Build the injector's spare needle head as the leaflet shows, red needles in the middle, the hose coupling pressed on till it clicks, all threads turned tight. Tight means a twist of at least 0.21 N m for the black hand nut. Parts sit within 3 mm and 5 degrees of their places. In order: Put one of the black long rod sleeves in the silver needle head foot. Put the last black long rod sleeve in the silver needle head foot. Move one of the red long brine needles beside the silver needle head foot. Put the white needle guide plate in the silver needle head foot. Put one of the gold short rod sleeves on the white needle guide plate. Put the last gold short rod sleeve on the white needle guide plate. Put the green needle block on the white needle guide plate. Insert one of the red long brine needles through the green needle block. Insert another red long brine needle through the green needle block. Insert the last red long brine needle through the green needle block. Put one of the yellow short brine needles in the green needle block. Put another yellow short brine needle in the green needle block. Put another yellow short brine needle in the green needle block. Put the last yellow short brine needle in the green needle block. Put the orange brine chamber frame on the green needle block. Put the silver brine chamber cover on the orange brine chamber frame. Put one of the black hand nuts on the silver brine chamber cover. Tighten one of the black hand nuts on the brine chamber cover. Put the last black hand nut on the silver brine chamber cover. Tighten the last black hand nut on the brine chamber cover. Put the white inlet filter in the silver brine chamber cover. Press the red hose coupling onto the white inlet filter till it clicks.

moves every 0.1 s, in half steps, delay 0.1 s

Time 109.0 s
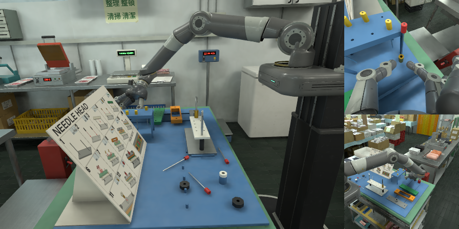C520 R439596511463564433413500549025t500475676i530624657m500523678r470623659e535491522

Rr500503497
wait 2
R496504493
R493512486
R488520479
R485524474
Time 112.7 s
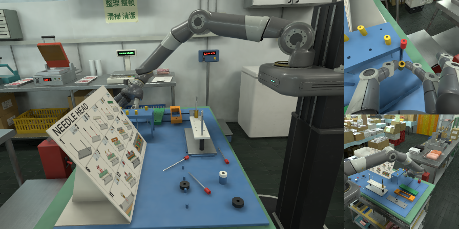C520 R435591503463564433412500548012t500482675i530595676m500517678r470608670e533490517

R500434500
R500434500
R507434496500496500500
R518432491500492500500e519450499
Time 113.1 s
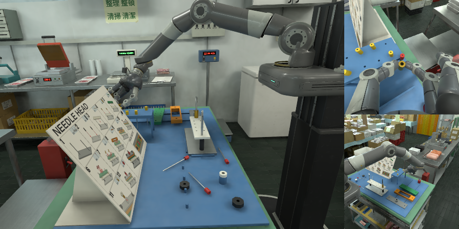C520 R435577503463564433412500548012t500482675i530595676m500517678r470608670e536479516

R541432475500482500500e523444499
R566434458499472498500
R581444445499464498500
R589452438500458500500
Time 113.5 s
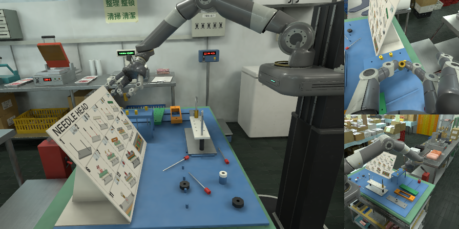C520 R446563496474564428406499534012t500482675i530595676m500517678r470608670e540467514

R595464437499458498500
R600474433499458498500
R601486432499458498500
R603494431499458498500e516466477
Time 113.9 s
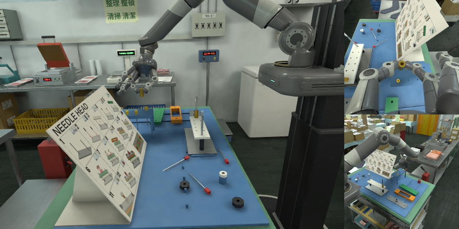C520 R468555482496565424400499505012t500482675i530595676m500517678r470608670e546455509

R605500430499458498500e515470476
R605502430499458498500e513470469
R604500428501458497500e512472463
R602500429501458497500
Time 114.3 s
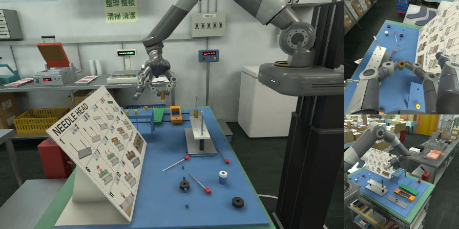C520 R491555467519565426403499475012t500482675i530595676m500517678r470608670e550446503

R598500434499462498500
R588500441499466498500
R573500451499470498500
R556500462500476500500
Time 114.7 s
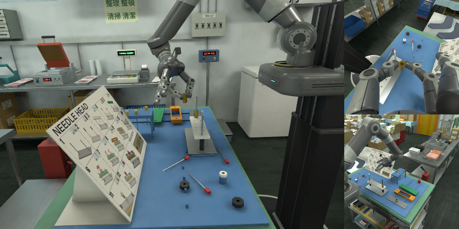C520 R511555454538564434413499450012t500482675i530595676m500517678r470608670e553440494

R537502476502484499500
R522500486501492497500
R509500492499496498500
hold
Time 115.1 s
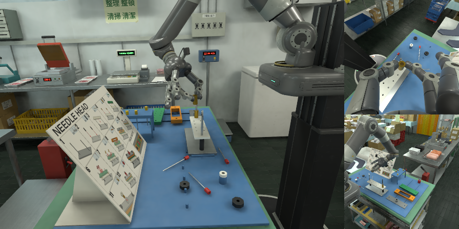C520 R519555449545564438419500442012t500482675i530595676m500517678r470608670e555438490

hold
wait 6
R505500497
R511500491499500503500
R517502482496500505500
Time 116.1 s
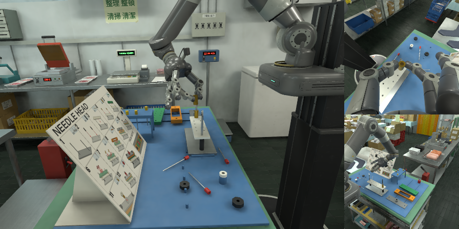C520 R519555448545564438419500441012t500482675i530595676m500517678r470608670e555438490

R521504474494500506500
R521508474496500505500
R518508481498500504500
R511506488498500504500
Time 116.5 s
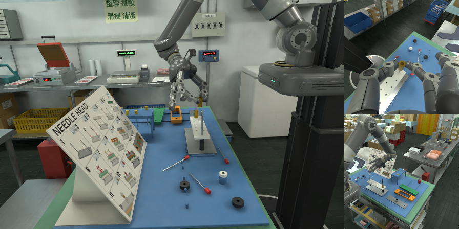C520 R523557443543564436419495441012t500482675i530595676m500517678r470608670e557436489

R506504494e502498506
R502502499
hold
hold
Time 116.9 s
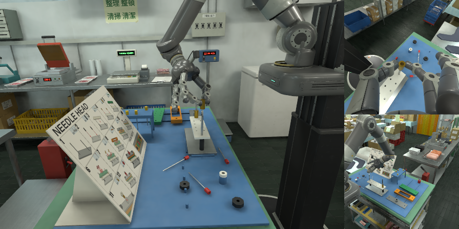C520 R525558442542564436419493441012t500482675i530595676m500517678r470608670e557436489

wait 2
R500500500
R500504500
R500506500
R500508500
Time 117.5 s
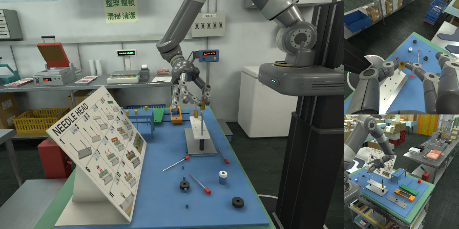C520 R525558442542564435419493441012t500482675i530595676m500517678r470608670e557436489

R500508500
R500508500
R500506500
R501504502
